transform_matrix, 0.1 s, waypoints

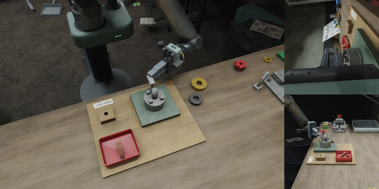R 583 129 113, 43 -90 0, 0 0 -100, 11. Camera 995 -40 622, -56 18 -81, 33 94 -2
matrix: -0.901 0.001 0.434 0.583 -0.434 0.003 -0.901 0.129 -0.002 -1.000 -0.002 0.113; gripper: 0.011

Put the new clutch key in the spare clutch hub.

matrix: -0.901 0.001 0.434 0.583 -0.434 0.001 -0.901 0.129 -0.001 -1.000 -0.001 0.104; gripper: 0.000
